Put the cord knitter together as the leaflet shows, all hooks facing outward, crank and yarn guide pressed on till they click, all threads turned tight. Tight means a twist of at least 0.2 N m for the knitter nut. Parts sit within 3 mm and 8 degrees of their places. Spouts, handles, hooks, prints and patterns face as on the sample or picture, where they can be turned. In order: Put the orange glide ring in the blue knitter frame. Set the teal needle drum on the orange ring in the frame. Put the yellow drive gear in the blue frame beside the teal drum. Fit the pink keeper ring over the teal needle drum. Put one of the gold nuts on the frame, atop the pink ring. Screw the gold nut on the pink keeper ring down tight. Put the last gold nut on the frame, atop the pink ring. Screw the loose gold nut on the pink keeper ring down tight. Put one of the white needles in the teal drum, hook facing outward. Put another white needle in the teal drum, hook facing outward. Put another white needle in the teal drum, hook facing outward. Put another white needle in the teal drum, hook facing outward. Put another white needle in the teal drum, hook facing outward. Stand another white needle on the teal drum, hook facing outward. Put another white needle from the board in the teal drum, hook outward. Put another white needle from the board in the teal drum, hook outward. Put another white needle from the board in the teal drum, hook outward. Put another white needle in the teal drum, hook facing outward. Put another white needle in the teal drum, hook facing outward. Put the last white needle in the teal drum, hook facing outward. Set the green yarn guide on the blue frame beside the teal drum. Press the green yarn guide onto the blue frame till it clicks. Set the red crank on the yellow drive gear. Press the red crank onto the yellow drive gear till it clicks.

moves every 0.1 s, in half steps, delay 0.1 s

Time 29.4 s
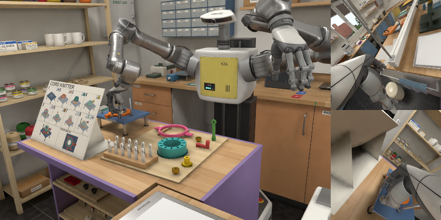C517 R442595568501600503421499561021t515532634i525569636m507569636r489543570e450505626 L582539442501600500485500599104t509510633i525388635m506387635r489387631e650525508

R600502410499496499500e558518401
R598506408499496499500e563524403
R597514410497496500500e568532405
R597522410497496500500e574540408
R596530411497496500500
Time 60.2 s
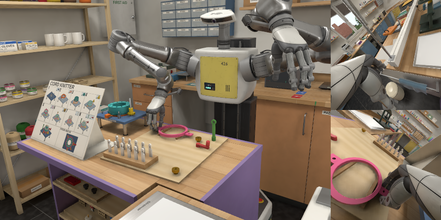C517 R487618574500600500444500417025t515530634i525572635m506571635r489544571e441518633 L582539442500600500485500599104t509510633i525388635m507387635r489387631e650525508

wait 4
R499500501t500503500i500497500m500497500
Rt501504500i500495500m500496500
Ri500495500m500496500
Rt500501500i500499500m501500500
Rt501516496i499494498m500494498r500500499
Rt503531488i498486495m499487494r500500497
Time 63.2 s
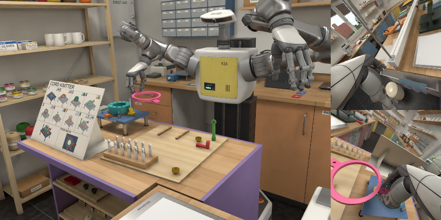C517 R461578598501600494415497447017t516534634i525568636m508568635r488547560e444507689 L582539442500600500485500599104t509510633i525388635m507387635r489387631e650525508

R416500583496540499500t504538482
R420500581497538497500t504538482
R425500575499536499500t504538482
R437506562499532499500t504538482
R451516547499524499500t504538482
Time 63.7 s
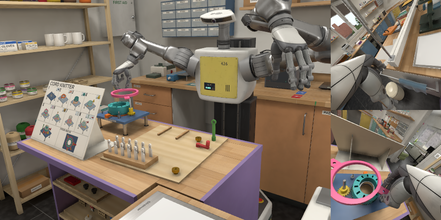C517 R440578618501599489402498479017t516534634i525568636m508568635r488547560e450521714 L582538442500600500485500599104t509510633i525388635m507387635r489387631e650525508

R469532531500516500500t504538482
R485548516t504538482
R496548507t504538482m498480490
R502536504t504538482
R503520503t504538482
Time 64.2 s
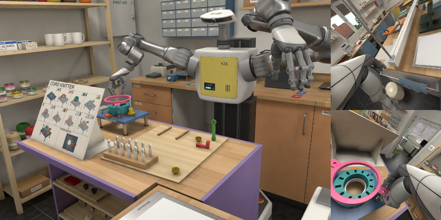C517 R434588624501599489401499488017t516534634i525568636m507568635r488547560e452525719 L582539442500600500485500599104t509510633i525388635m506387635r489387631e649525508

R503508503t504538482m499481491
Rt504538482
Rt504538482
Rt504538482
Rt503538482
Rt503538482
Rt503538482
Rt503538482
Rt503538482
R503498500t503538482
Rt503538482
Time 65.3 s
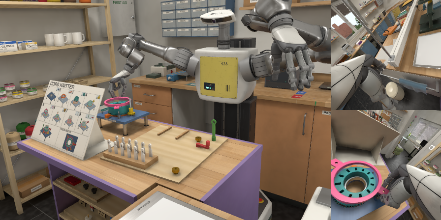C517 R434590624500599489401499488017t516534634i524568636m505568634r488547560e452525719 L582538442500600500485500599104t509510633i525388635m507387635r489387631e650525508

Rt503538482
Rt502538482
R501498501497500500500t502538482
R503498503496498499500t502538482
R506500503494496500500t502538482
R506506503t502538482
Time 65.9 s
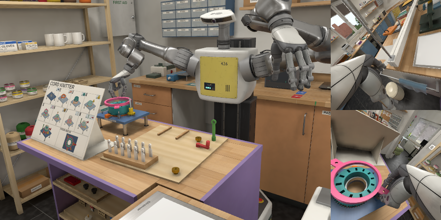C517 R434590624501599488401499487017t516534634i524568636m505568634r488547560e453525719 L582539442500600500485500599104t509510633i525388635m507387635r489387631e650525508

R504514501t502538482
R503518500t502538482
R501520501t501538482
R500520503t501538482
R501518501t501538482
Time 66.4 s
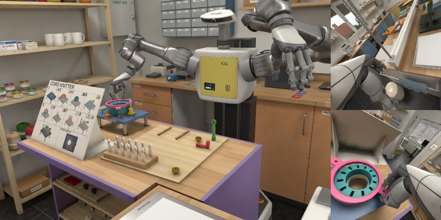C517 R435594624500599486401499486017t516534634i524568636m505568635r488547560e452525719 L582539442500600500485500599104t509510633i525388635m506387635r489387631e649525508

R501514501t501538482m500481492
R503510503t501538482
Rt501538482
Rt501538482
Rt501538482
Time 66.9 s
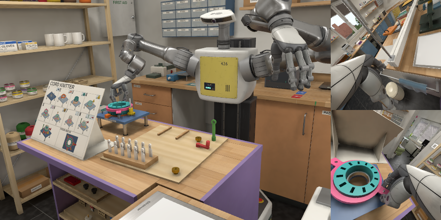C517 R435598624500599486401499486017t516534634i524568636m506568635r488547560e452525718 L582539442500600500485500599104t509510633i525388635m506387635r489387631e650525508

Rt500538482
Rt500538482
R500500500t500538482
R501502501t500538482
R501504501t500537482
R501506501t500537482
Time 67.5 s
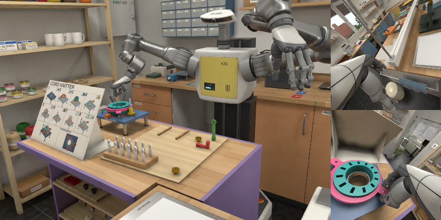C517 R435599624500599486401499486017t516534634i524568636m506568635r488547560e452525718 L582538442500600500485500599104t509510633i525388635m507387635r489387631e650525508

R501506501t500537482
Rt500538482i498479491
R501500501t499538482
Rt499538482
Rt499538482
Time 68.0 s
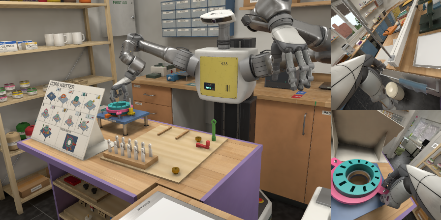C517 R435600624500599486401499486017t516534634i525568635m506568635r488547560e451525718 L582538442500600500485500599104t509510633i525388635m506387635r489387631e650525508

Rt499538482
Rt499529488i498484494m500486494
Rt499510497i500495498m500495498
Rt500499500i500501500m499500500
Rm500501500
Ri499501500m500501500
Rt500501500i500501500m500501500
Rt500498500i500503500m500503500
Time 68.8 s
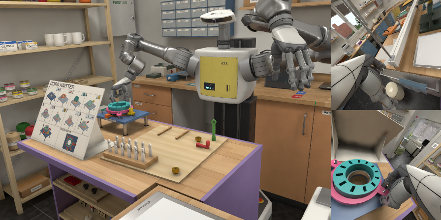C517 R435600624500599486401499486022t515531634i525570636m506570635r488547560e451525718 L582539442500600500485500599104t509510633i525388635m506387635r489387631e650525508

Rt499495500i500505500m500506500r500499503
Rt499495500i500504500m501505500r501497506
Rt500497500i500502500m501502500r501497507
Rr500498507
R501488501t500501500
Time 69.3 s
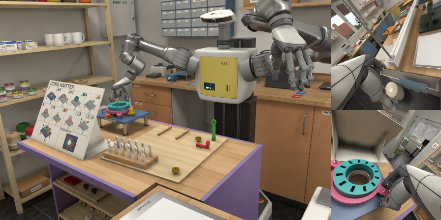C517 R435600624500599486401499486032t515527634i525575636m506575635r489544567e451525718 L582538442500600500485500599104t509510633i525388635m507387635r489387631e650525508

R501478501r500500503
R503474503
R503474503
R501482501
hold
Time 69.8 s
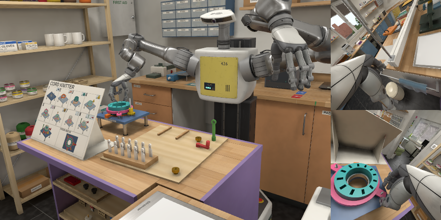C517 R435595624500599486401498486031t515527634i525575636m507575635r489543571e453525719 L582538442500600500485500599104t509510633i525388635m507387635r489387631e650525508

hold
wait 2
Rt499496501i500505501m500496498
Rt497485502i497518502m499482485
Rt495472501i494529501m499473464
Rt495469498i493529498m500481459
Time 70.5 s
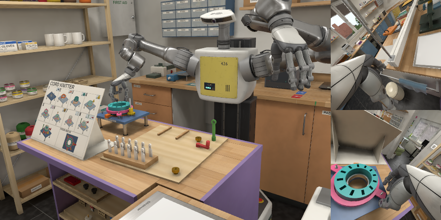C517 R435595624500599486401499486040t513518636i524587638m506561625r489543571e453525719 L582538442500600500485500599104t509510633i525388635m507387635r489387631e650525508

Rt497478497i494518496m501492465
Rm501498484
Rm501498493
Rm500500496
R503496500t501503501i500501500
